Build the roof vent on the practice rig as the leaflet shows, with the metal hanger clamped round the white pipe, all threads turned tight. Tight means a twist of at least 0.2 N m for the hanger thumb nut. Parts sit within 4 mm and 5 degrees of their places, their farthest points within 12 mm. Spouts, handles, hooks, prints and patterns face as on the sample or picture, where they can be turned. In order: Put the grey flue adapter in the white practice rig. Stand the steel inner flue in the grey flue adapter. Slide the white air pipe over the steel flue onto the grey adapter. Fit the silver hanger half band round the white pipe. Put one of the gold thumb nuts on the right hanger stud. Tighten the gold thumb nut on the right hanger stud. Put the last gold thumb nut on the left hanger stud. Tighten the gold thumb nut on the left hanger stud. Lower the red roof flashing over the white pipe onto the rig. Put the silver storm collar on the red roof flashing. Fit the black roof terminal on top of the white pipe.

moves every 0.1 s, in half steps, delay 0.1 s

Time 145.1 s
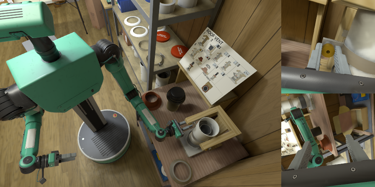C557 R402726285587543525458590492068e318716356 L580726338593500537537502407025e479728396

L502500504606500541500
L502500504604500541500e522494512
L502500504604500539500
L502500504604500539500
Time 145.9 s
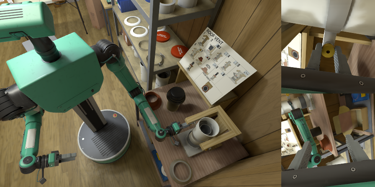C557 R402726285587543525458590492068e318716356 L580726338593500537500600501025e486726400

L502500504604500541500
L502498504606500541500
L502498504606500539500
L502498504604500539500
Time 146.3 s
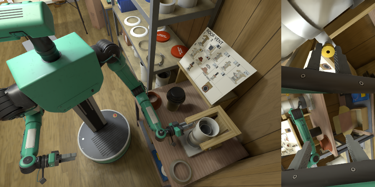C557 R402726285587543525458590491068e318716356 L581727338593500537470559575025e492724403

L502498504604500539500
L502498504606500539500
L502498504606500539500e536482512
L502498504606500539500
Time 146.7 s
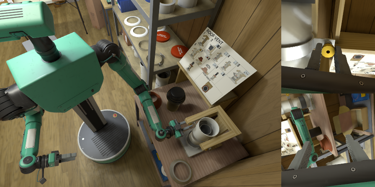C557 R402726285587543525458590492068e318716356 L581727338593500537464480591025e497721405

L502498504606500539500
L502500504604500541500
L502500504598500537500
L502500504562500524500
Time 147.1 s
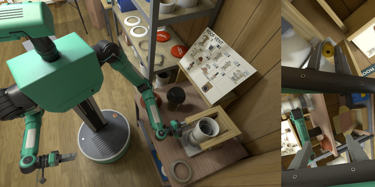C557 R402725285587543525458590492068e318716356 L581726338593500537480415549025e504718407

L502500504524500510500
hold
hold
L500498502500500500500
hold
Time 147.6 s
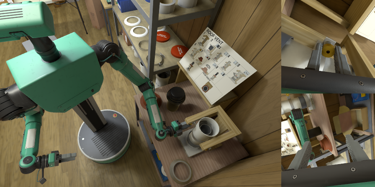C557 R402726285587543525458590492068e318716356 L581726338593500537487406531024e506716407

hold
hold
L498498502500500500500
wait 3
L500498502498500500514
L500498502496500498500
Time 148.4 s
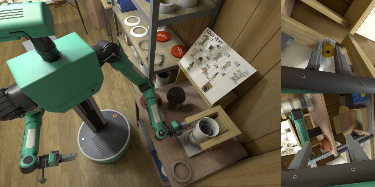C557 R403725286587543525458590491068e318716356 L581726338593500537488406531025e506716407

L502500502490500496500
L500500502482500494500
L500498502468500488500
L498496500440500476500
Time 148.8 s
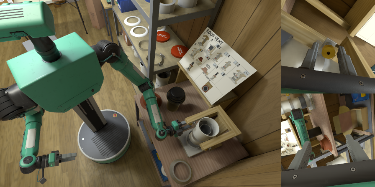C557 R403725286587543525458590491068e318716356 L581727338593500537484410540038e506716407

L498498500414500467500
L498498500402500463500
L498498502398500463500
L498498502396500461500
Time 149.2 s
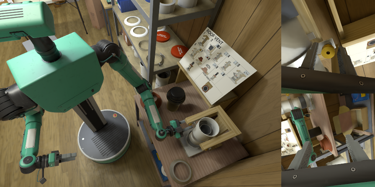C557 R403725286587543525458590491068e318716356 L581727338593500536467456584039e501719406

L498498500396500461500
L498498500398498461500
L498498500398498461500
L498498502398500461500
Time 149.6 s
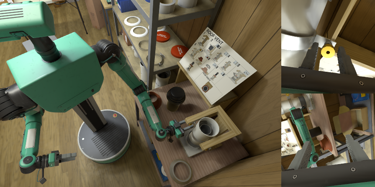C557 R403725286587543525458590491068e318716356 L581727338593500537465535587039e495723404

L498498502398500461500
L498498502398500463500
L500498500398500461500e482506490
L500498500396500461500
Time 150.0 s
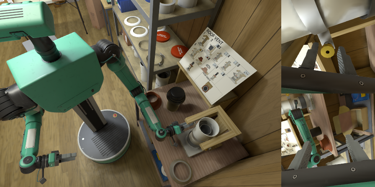C557 R403725286587543525458590491068e318716356 L581727338593500537485592537039e489725402

L498498500396500461500
L498498502398500463500
L498498502398500461500
L498498502398500461500
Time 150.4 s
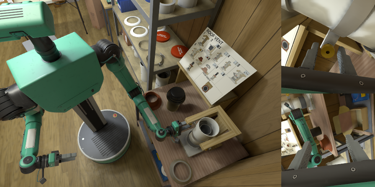C557 R403726285587543525458590491068e318716356 L581727338593500536514592464039e485726399

L498498500398500461500e486504490
L498498502396500463500
L500498502396500463500
L498498502398500461500
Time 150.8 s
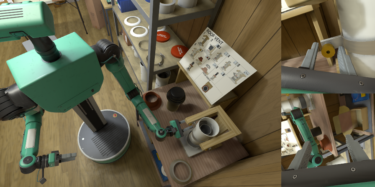C557 R403726285587543525458590491068e318716356 L581727338593500536534536413039e481727397

L498498500398500461500
L500498500398500461500
L500498502396500463500e492502492
L498498502398500463500
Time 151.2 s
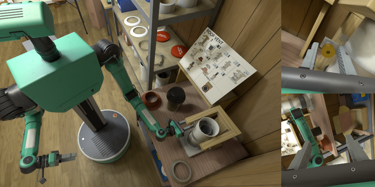C557 R402726285587543525458590491068e318716356 L581727338593500537533457416039e477728395

L498498502398500461500
L498498502398500461500
L498498500404500465500
L500498500438500476500
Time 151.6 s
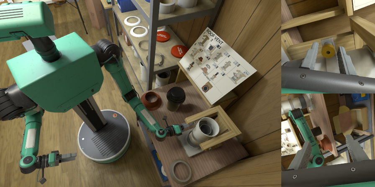C557 R403725285587543525458590491068e318716356 L581727338593500536512405470039e475729394

L500498502
hold
L498498502500500500500
hold
L498498502500500500474
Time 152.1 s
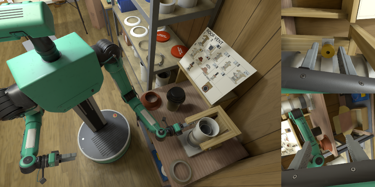C557 R403725286587543525458590491068e318716356 L581726338593500536505401488038e474729393

hold
hold
hold
L500498500506500504500
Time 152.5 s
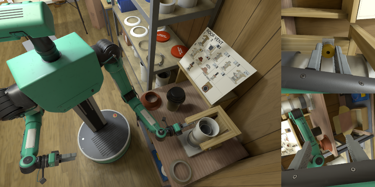C557 R403726285587543525458590491068e318716356 L581727338593500536505401488024e474729393

L500498500542500516500
L500498500582500529500e514498508
L500498502602500539500
L500498502606500539500
